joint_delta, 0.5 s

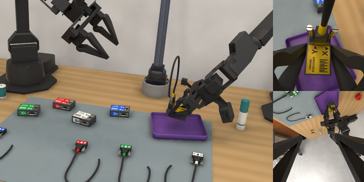R joints 35 7 88 48 64 -55, 365 -84 262, -8 77 -63, -96 11 26, 66. L joints 49 11 122 60 37 81, 250 86 54, -14 -63 -76, -98 22 0, 39. Camera 1203 120 522, -91 -14 -40, -18 98 6

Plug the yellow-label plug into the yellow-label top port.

L503531508547484442496
